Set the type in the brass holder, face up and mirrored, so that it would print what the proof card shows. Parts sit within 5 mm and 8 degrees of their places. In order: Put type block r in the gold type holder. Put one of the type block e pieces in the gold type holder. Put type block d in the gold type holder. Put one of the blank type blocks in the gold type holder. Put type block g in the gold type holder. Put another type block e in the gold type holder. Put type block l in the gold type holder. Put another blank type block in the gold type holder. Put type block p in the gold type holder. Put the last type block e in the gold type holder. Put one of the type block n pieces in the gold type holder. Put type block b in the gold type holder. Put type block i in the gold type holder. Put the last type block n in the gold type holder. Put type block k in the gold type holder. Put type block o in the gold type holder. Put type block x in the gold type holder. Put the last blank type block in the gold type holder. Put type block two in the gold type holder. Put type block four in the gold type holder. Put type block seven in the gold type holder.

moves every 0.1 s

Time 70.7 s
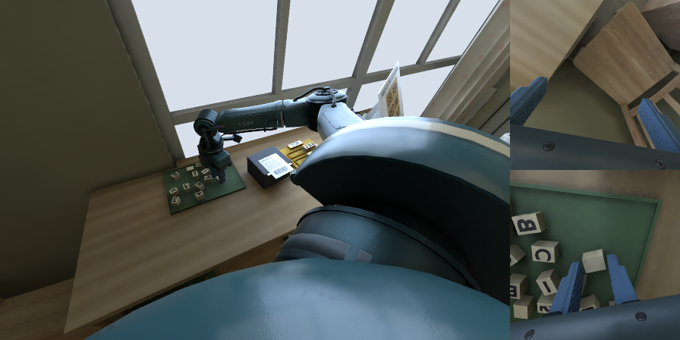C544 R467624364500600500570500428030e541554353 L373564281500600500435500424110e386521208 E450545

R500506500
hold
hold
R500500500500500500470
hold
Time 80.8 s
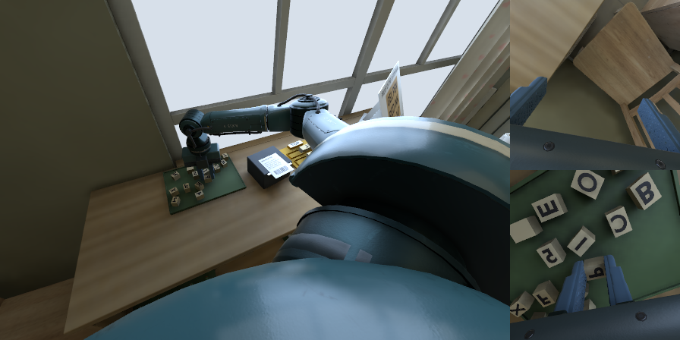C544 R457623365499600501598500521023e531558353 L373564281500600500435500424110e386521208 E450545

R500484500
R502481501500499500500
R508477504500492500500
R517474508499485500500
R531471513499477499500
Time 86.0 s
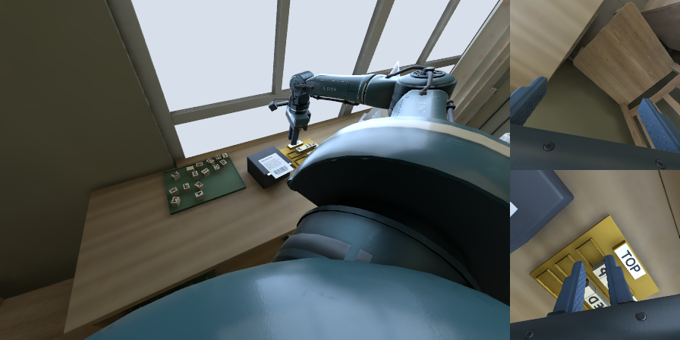C544 R532609400499600501495499600024e579540340 L373564281500600500435500424110e386521208 E450545

R451473490500550500500
R447478489500552500500e478503514 Le500500499
R444484488500553500500
R442489488500554500500
R441498486500555500500
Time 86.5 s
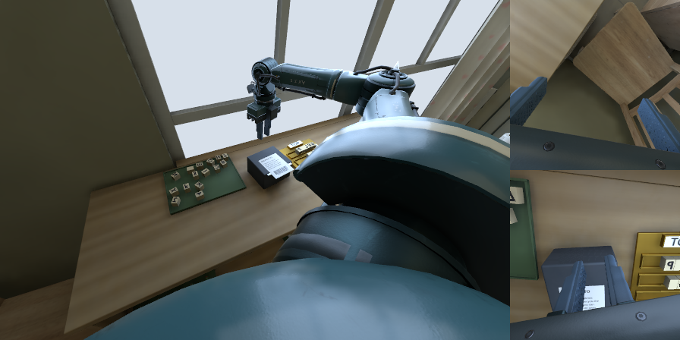C544 R503600394500600501579500561024e566543348 L373564281500600500435500424110e386521208 E450545

R440503487500555500500
R439510487500555500500
R439516487500556500500
R441522487501557500500
R443525487501557501500
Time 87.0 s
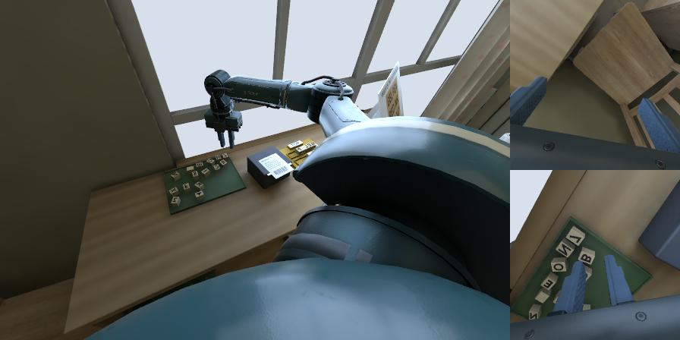C544 R474606387501600500596499474024e541550354 L373564281500600500435500424110e386521208 E450545

R447526488501553501500e453512500
R452525489500548500500
R460520492501541500500
R468516493501533501500
R477509495501523501500
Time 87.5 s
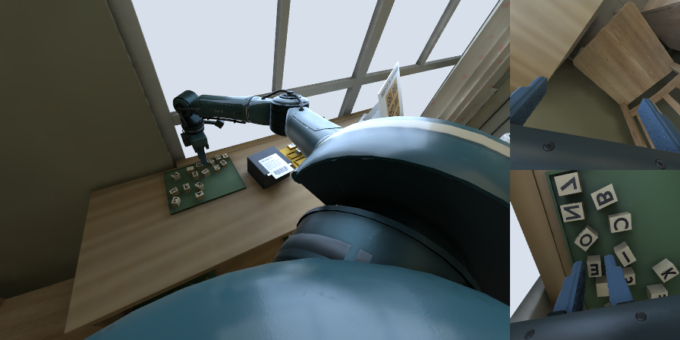C544 R451618382500600500546500411024e519556352 L373565281500600500435500424110e386521208 E450545

R485505496500515500500
R492502498500508500500
hold
hold
hold
hold
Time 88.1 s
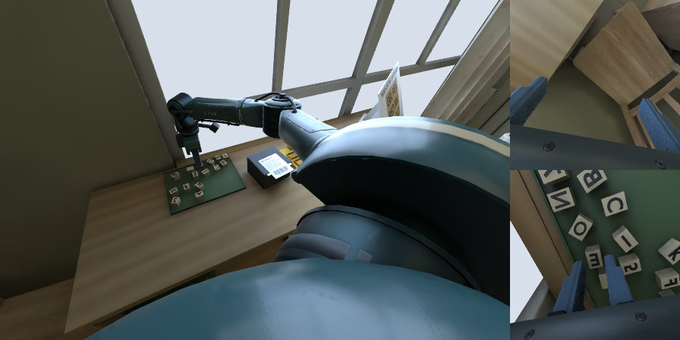C544 R446619381500600500533500406024e515557351 L373565281500600500435500424110e386521208 E450545

R501503501500499501500
R502507501
R501511500
R500512500
R500510500
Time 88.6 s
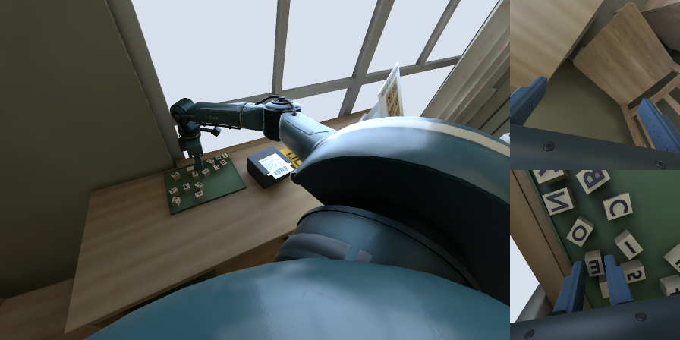C544 R447624381499600500534500406024e515559350 L373565281500600500435500424110e386521208 E450545

R500506500
hold
hold
R500500500500500500476
hold
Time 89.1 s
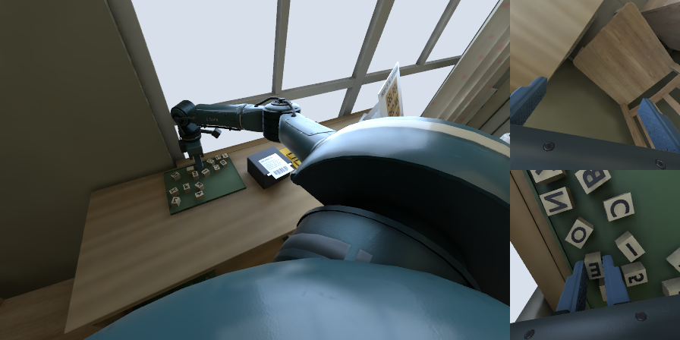C544 R447625381499600500534500406018e515559350 L373565281500600500435500424110e386521208 E450545

hold
hold
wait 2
R500495500
R500490500
R501485500500499500500
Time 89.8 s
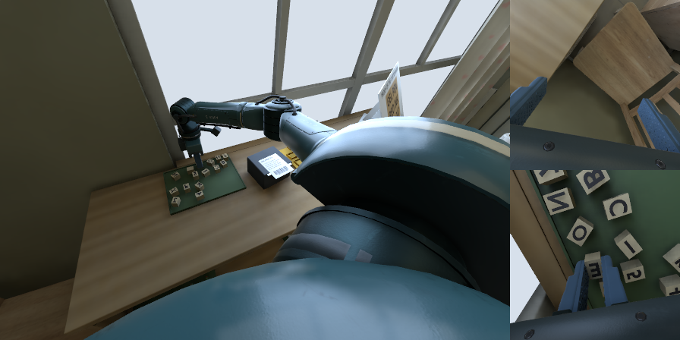C544 R447623381499600500534500406017e515559351 L373565281500600500435500424110e386521208 E450545

R501483499500496500500
R503486497500488500500
R506491494499479500500
R511496491499467500500
R514499489500457500500
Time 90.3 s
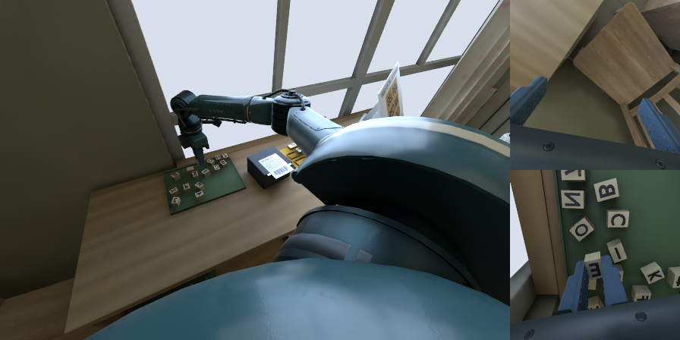C544 R450617378499600500568500426017e520556352 L373565281500600500435500424110e386521208 E450545

R517501487500451500500
R517501486500448500500
R517501485500447500500
R516501485500448500500
R515500487500453500500
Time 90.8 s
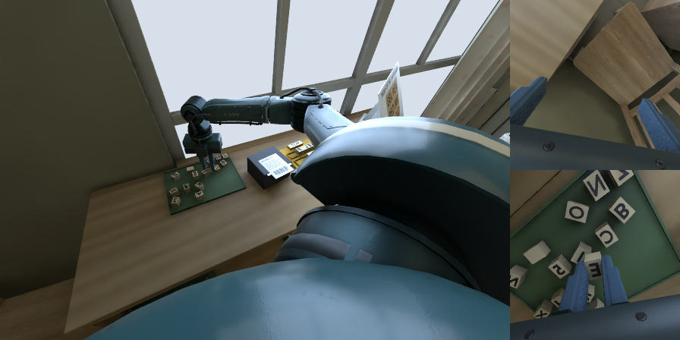C544 R459617371499600501599501512017e532555353 L373565281500600500435500424110e386521208 E450545

R513500489500459500500
R510500492500470500500
R506501495500481500500
R503501498499491499500
R501500499499497499500
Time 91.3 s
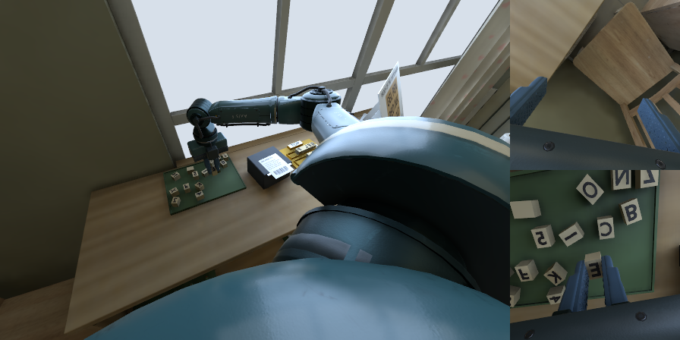C544 R463617368499600500587501549017e537554354 L373565281500600500435500424110e386521208 E450545

hold
hold
R500505500501500501500e501506500
R500511500
R501515500
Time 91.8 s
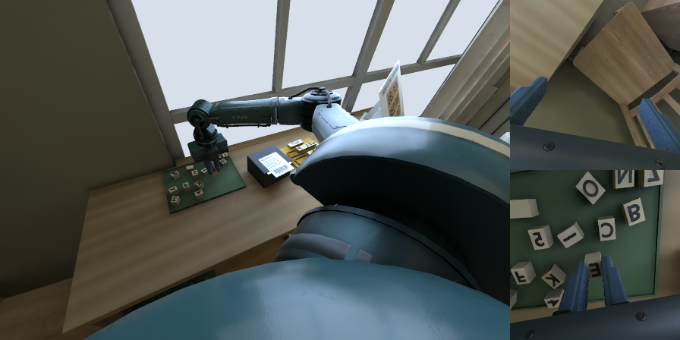C544 R463614368499600501586501550017e537550354 L373559281500600500436500423110e386516208 E450545

R500514501500501500500
R500512500
R500508500
R500504500
hold
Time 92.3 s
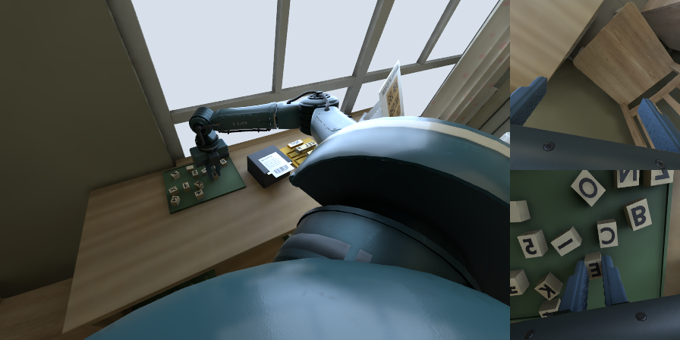C544 R463619368499600501587501550017e536552354 L373559281500600500436500423110e386516208 E450545

hold
R499500500500500500510
R499500500500500500507
R500500500
hold
R500496500
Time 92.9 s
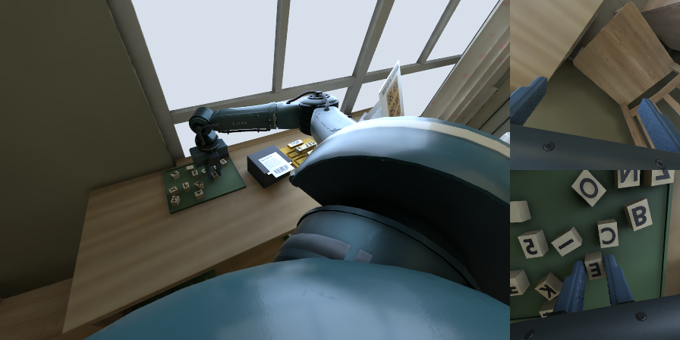C544 R463619368499600501587501550024e536552354 L373559281500600500436500423110e386516208 E450545

R500490500
R500486500500503500500
R500486500500509500500
R500490500500520500506
R500495500500531500500
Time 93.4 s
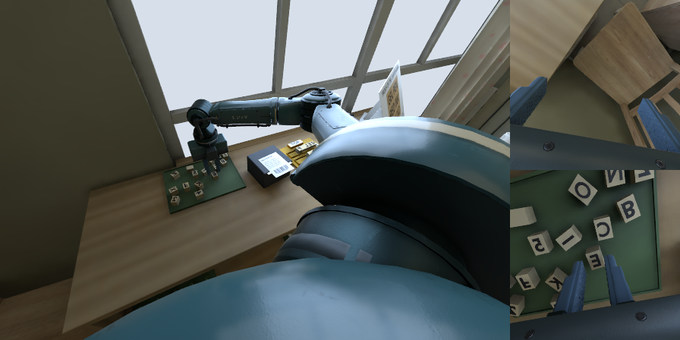C544 R462613368499600501593501536027e537550354 L373559281500600500436500423110e386516208 E450545

R500499500500541500500
R499501500500547500500
R499502499500550500500
R499501499499551500500
R499501500499549500500e499500500
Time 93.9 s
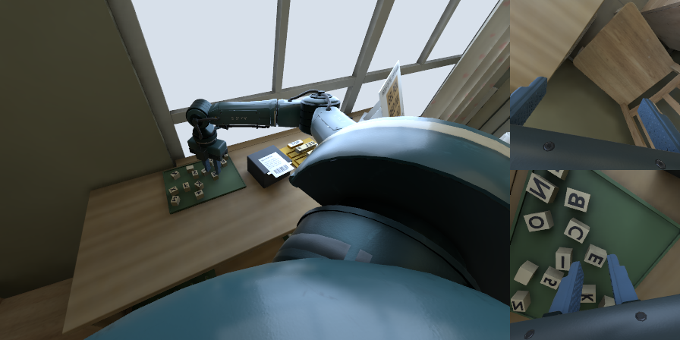C544 R462613368499600501589501454030e537552354 L373559281500600500436500423110e386516208 E450545

R499501500500544500500
R499501500500535500500
R500501499500524500500
R500500500500513500500
R500500500500505500500
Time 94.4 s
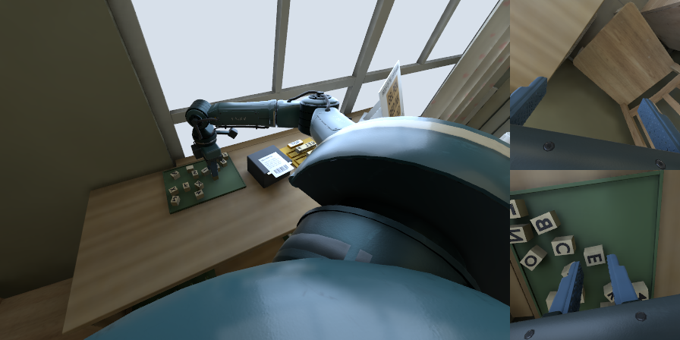C544 R462613368499600500551501414030e536553354 L373559281500600500436500423110e386516208 E450545

R500500500
hold
hold
R500503500
R500507500500499500500
R500511499
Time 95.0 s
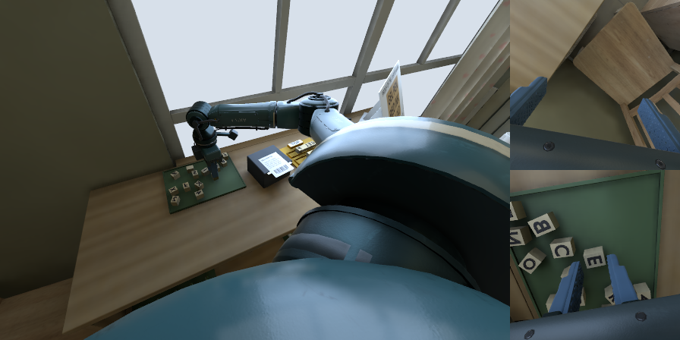C544 R462615368499600500550501414030e536553353 L373559281500600500436500423110e386516208 E450545

R500512499
R500510500
R500506501
hold
hold
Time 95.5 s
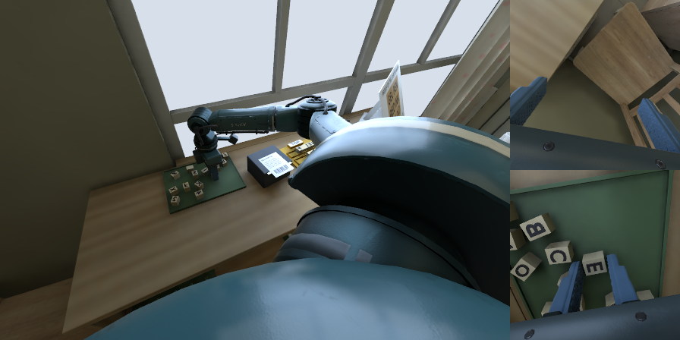C544 R462619368499600500551501414030e536555353 L373559281500600500436500423110e386516208 E450545

R501500500500500500470
hold
R500500500
hold
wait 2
R500495500
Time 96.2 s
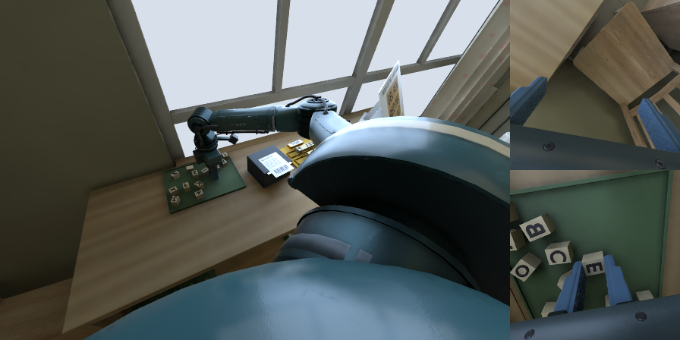C544 R462619368499600500551501414023e536555353 L373559281500600500436500423110e386516208 E450545

R500490500
R500485500
R501481500
R506476503
R514473506
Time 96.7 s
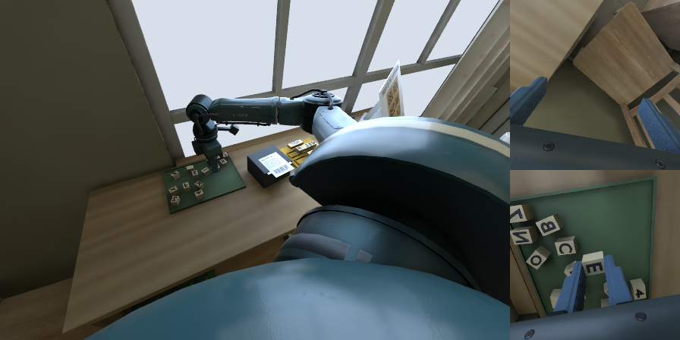C544 R464609368499600501551501414023e538552354 L373559281500600500436500423110e386516208 E450545

R526471511
R538470516
R548470521
R554474523
R557480524
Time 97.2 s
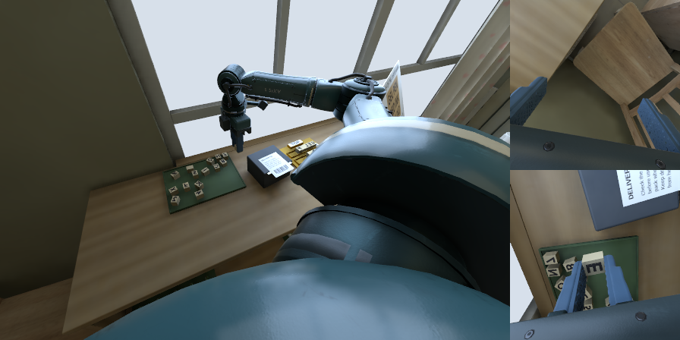C544 R487594378499600500551501414023e556543352 L373559281500600500436500423110e386516208 E450545

R559485524
R560492525
R560498526
R559506526500499500500
R558514525
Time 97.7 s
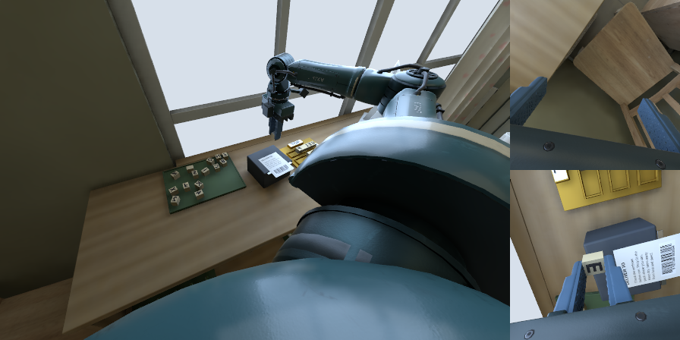C544 R519593392499600500552501414023e575537343 L373559281500600500436500423110e386516208 E450545

R552523521
R544529518
R533531514
R523529509
R513523505
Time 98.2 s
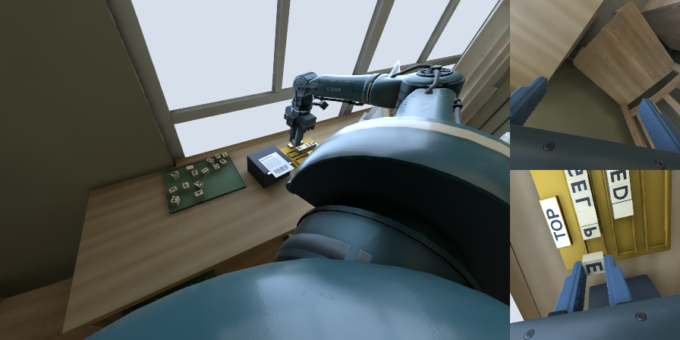C544 R537606400499600500552501414023e580535340 L373559281500600500436500423110e386516208 E450545

R507516503
R502508501
R500503500
hold
hold
R500503500
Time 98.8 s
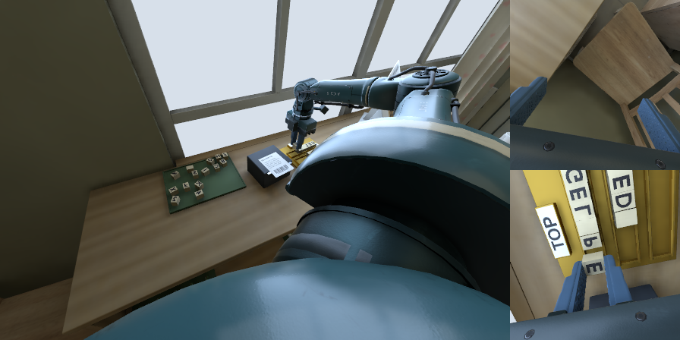C544 R539611401499600501551501414023e580536340 L373559281500600500436500423110e386516208 E450545

R500507500500500499500
R500510500
R500511500
R501511501
R502510501
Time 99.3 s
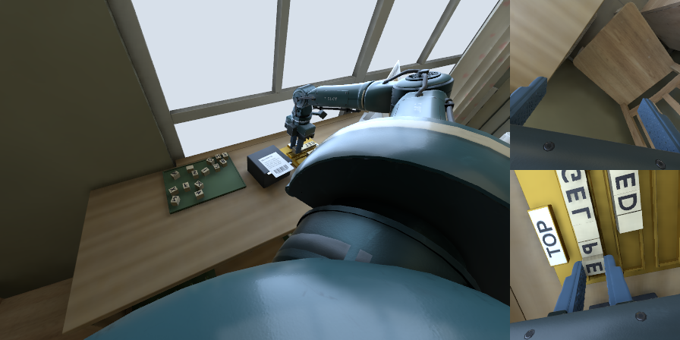C544 R539616401500600501551501414023e579537341 L373559281500600500436500423110e386516208 E450545

R501508501
R500505500
R500502500
hold
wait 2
R500501500500500500510
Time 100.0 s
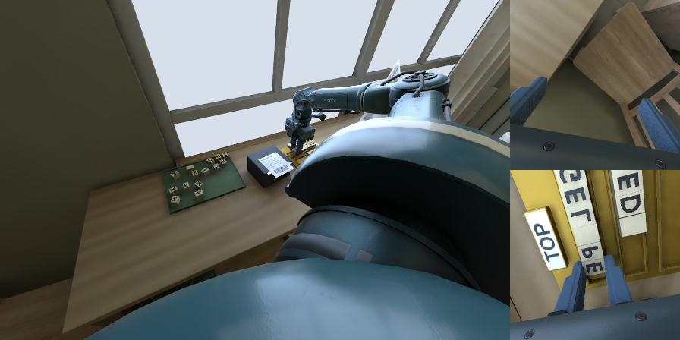C544 R539618401500600501551501414023e578537341 L373559281500600500436500423110e386516208 E450545

R500501500500500500506
hold
hold
R500499500
R500493500
R500485500
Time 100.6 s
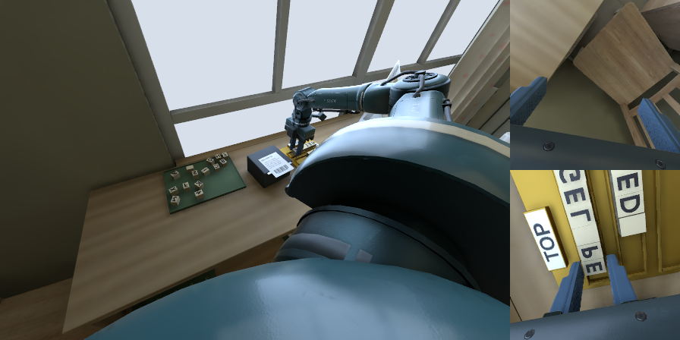C544 R539617401500600501551501414029e578537341 L373559281500600500436500423110e386516208 E450545

R497476500500501500500
R490469499
R475465498500502500500
R460464496500503500500
R445473494500503500500
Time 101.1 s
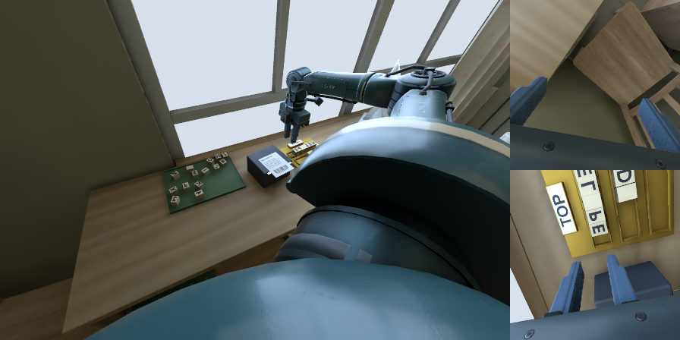C544 R529601400499600501549501413029e577537342 L373559281500600500436500423110e386516208 E450545

R436484493499503500500e467511521
R430497493499503500500
R429505494500503500500
R431515492500503500500
R433519492500503500500
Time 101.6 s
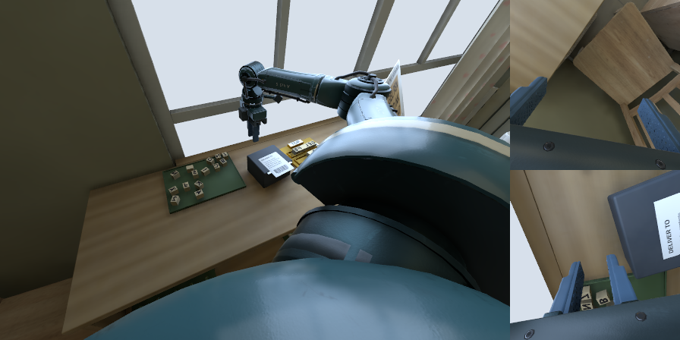C544 R497598396500600500544500410029e555543352 L373559281500600500436500423110e386516208 E450545

R437522493500502500500
R443523494500502500500
R453522495501502501500
R463519496501502501500
R475514497
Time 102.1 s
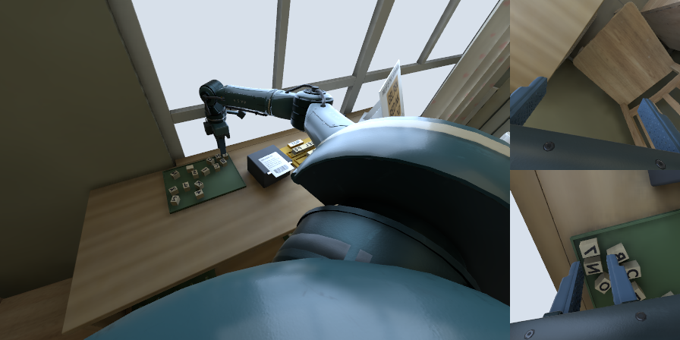C544 R466611392500600500540500408029e530550354 L373559281500600500436500423110e386516208 E450545

R483509498
R492504499
hold
hold
R500503500
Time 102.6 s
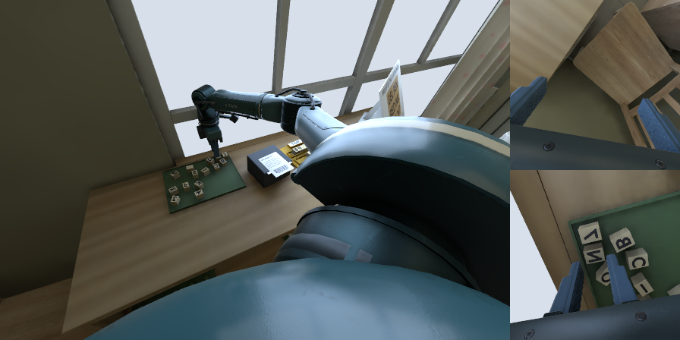C544 R461613392500600500540500408029e526552354 L373559281500600500436500423110e386516208 E450545

R500507500500501500500
R500511500
R500512500
R501510500
R500506500
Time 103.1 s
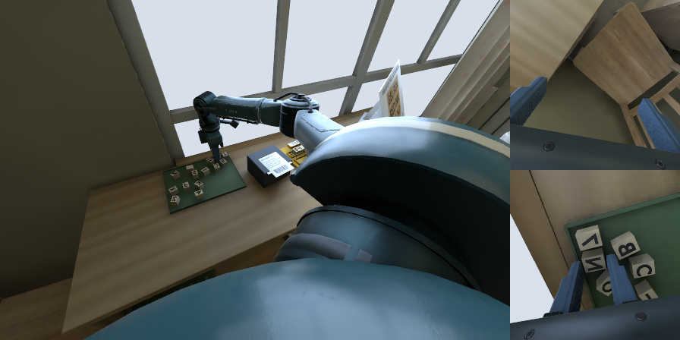C544 R461618392500600500539500408029e525554353 L373559281500600500436500423110e386516208 E450545

hold
hold
R501500500500500500471
hold
hold
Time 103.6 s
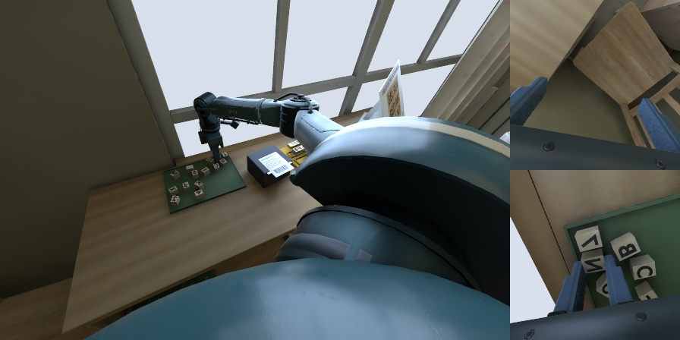C544 R461619392500600500539500408023e525554353 L373559281500600500436500423110e386516208 E450545

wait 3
R500495500
R500490500
R499484501
R501481501
R508477501500499500500
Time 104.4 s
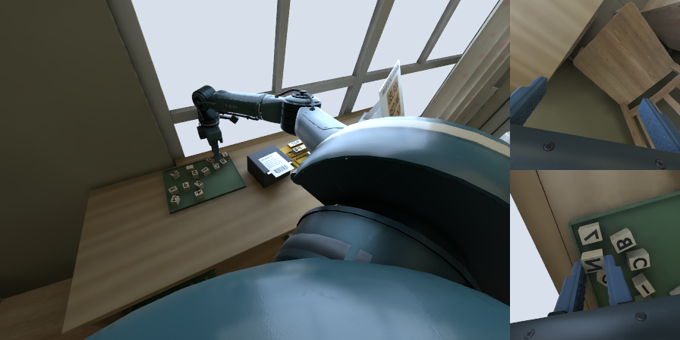C544 R461614392500600500539500408023e526551354 L373559281500600500436500423110e386516208 E450545

R518474501
R534471503500498500500
R548472504499497500500
R558473504499497500500
R565476504500497500500
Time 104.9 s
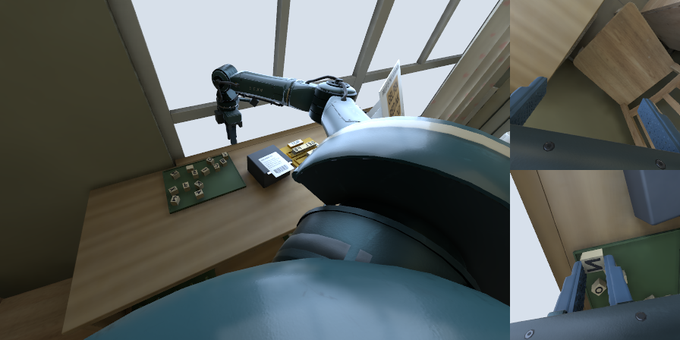C544 R481598393499600500543501410023e546545354 L373559281500600500436500423110e386516208 E450545

R568480505500497500500
R570486505499497500500
R570493505499497499500
R569501505
R561515504500498500500
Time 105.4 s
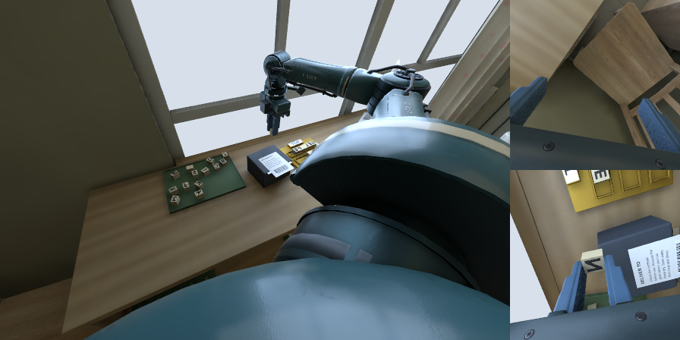C544 R514592396499600500547501412023e573537345 L373559281500600500436500423110e386516208 E450545

R551527504500497500500
R534534503
R519535502500498500500
R508528500
R503519500
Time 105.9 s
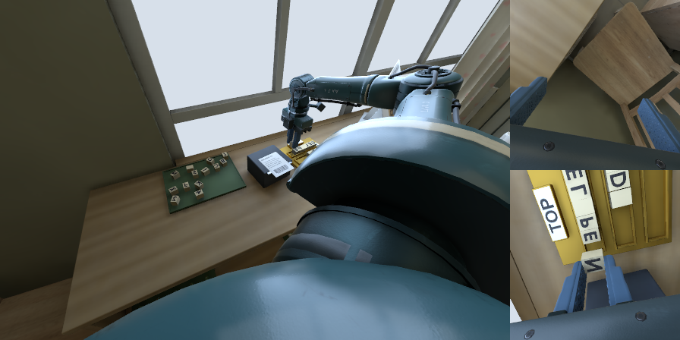C544 R534608398499600500551501414023e580535340 L373559281500600500436500423110e386516208 E450545

R500509500
hold
hold
R499503500500499499500
R499507500
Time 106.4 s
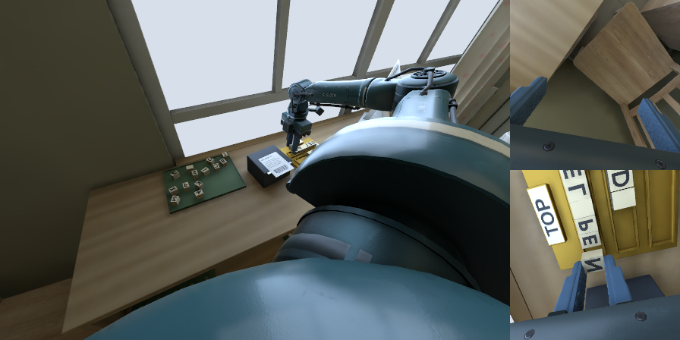C544 R534611398500600500552501414023e579536340 L373559281500600500436500423110e386516208 E450545

R499510500500499499500
R500511500
R501511501
R502510501
R502508500
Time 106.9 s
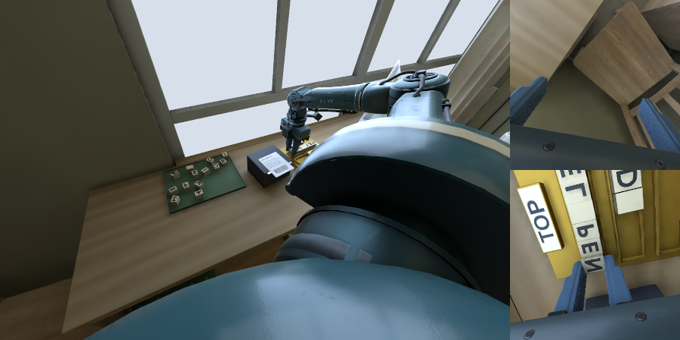C544 R535617398500600500552500415023e578537341 L373559281500600500436500423110e386516208 E450545

R500505500
R500503500
R500501500
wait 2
R500501500500500500510
R500501500500500500507
